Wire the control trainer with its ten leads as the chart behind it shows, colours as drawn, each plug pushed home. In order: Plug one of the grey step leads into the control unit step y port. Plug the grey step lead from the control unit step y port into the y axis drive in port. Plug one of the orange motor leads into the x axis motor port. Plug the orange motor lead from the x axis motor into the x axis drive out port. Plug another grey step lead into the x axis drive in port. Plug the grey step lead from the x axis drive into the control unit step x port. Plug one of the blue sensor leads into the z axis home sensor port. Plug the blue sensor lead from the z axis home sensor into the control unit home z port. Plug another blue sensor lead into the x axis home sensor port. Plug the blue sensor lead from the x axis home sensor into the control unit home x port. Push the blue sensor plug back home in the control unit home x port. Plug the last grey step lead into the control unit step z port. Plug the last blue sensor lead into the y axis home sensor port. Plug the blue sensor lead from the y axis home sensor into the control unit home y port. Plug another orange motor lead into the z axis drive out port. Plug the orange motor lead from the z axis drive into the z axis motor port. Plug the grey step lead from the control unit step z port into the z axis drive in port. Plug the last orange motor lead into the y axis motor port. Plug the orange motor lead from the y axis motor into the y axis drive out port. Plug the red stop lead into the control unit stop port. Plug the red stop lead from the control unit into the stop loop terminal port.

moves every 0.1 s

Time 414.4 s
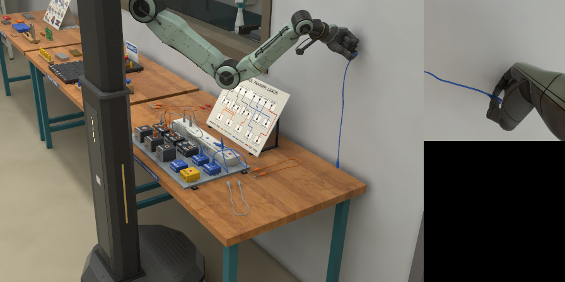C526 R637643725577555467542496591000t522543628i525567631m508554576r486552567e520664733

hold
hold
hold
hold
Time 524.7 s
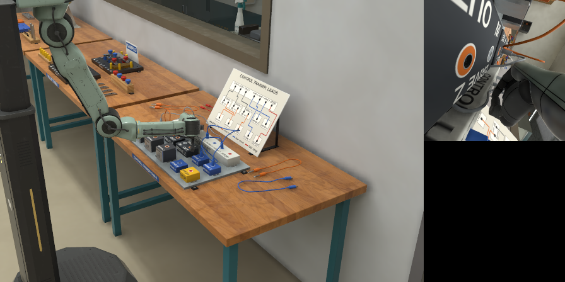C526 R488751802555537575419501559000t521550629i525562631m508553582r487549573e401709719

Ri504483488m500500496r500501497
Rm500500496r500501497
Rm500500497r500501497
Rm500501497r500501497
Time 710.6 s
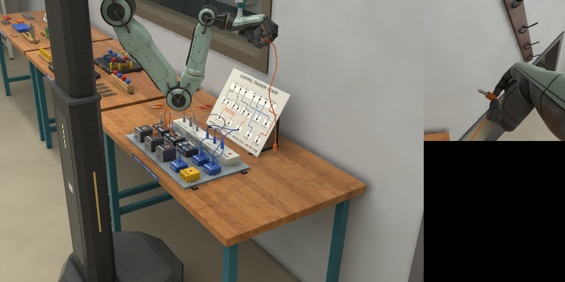C526 R559634736562577484578437500001t521541628i524568631m508554576r487552568e471689740

R504508489502504503500
R504510485502505503500
R504510482504506502500
R503510479505507502500
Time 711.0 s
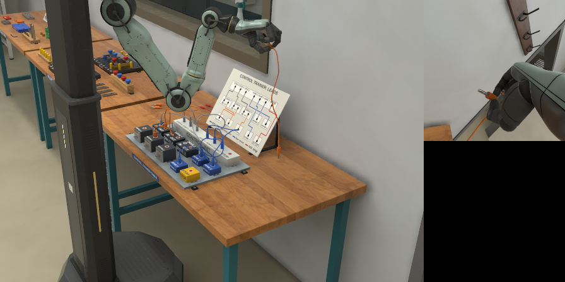C526 R561638730558580484580440491001t521541628i524568631m508554576r487552568e470690738

R502510475505509502500
R501512473505510502500
R500515472506511502500
R500518471507512502500
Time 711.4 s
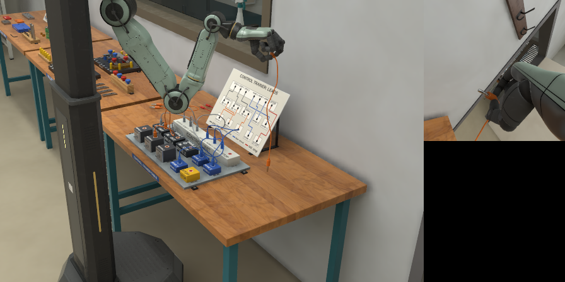C526 R561644718553583483579445475001t521541628i524568631m508554576r487552568e468690735

R497520472508513502500
R493521473509514501500
R489521476509514500500
R485521479509514500500
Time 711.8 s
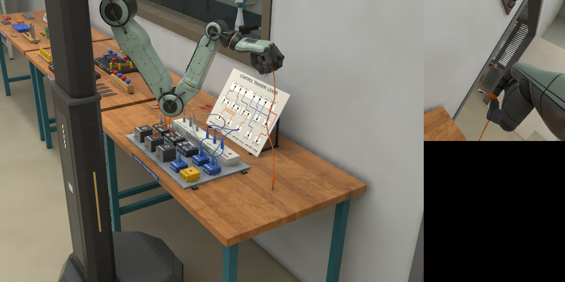C526 R558653706548587485573451452001t521541628i524568631m508554576r487552568e463693733

R480523483509514500500
R477524487508514499500
R474526491508513499500
R472528494508513499500
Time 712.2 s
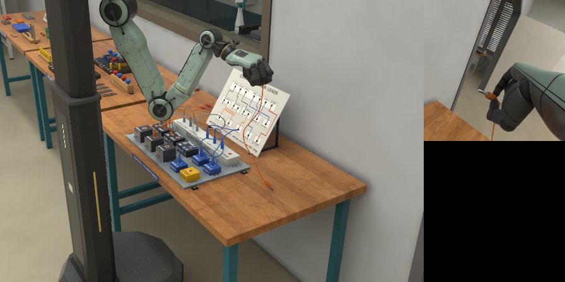C526 R549664700546588487560459432001t521541628i524568631m508554576r487552568e453698734

R470530497508513499500
R469532500508513500500
R466533501508513500500
R464532501507512500500
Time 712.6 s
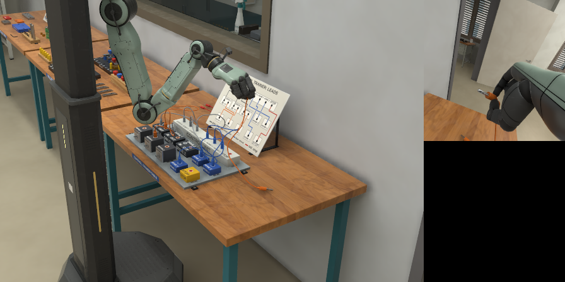C526 R535678699545589490544468416001t521541628i524568631m508554576r487552568e435703738

R463532500506512501500
R464532497505513501500
R466532494505514501500
R468533491505514502500
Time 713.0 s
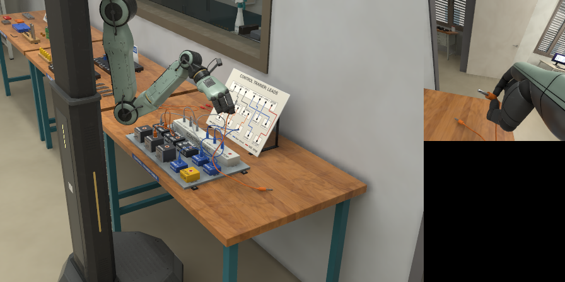C526 R520691698543589489529474408001t521541628i524568631m508554576r487552568e416705741

R472534488504514503500
R475533485503514504500
R479533482502514504500
R483533480502514504500
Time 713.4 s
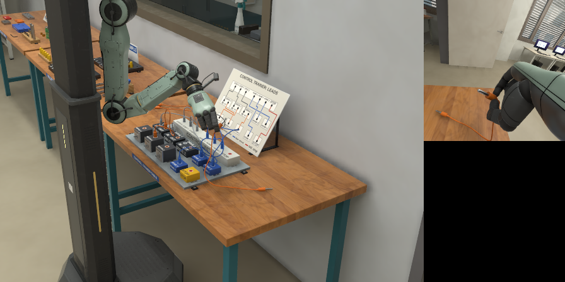C526 R507708691536592485507481402001t521541628i524568631m508554576r487552568e407705743

R488533478502513505500
R494534477502512506500t503510496i503489493m500500499
R500534477501512507500
R505534477501511507500
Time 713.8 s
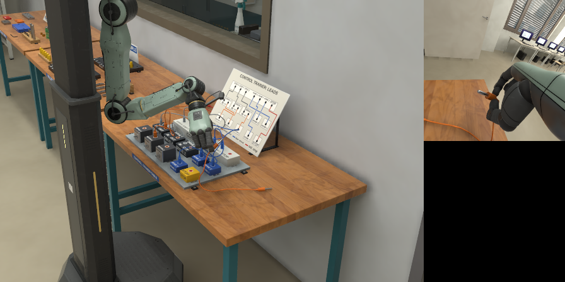C526 R503723681525595482490484402001t522541628i527568630m508554576r487552568e410705742

R510534477501508508500
R514534479502507509500
R519534481502506510500
R521533483503504511500
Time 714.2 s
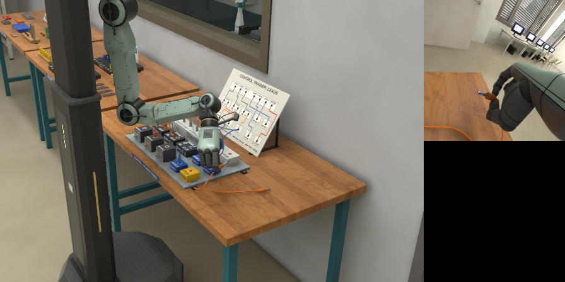C526 R509739671510598483481485403001t522541628i528567630m508554575r487552568e424705738

R522532486503503511500
R523531489504501512500
R522529492504500512500
R520526494504500511500
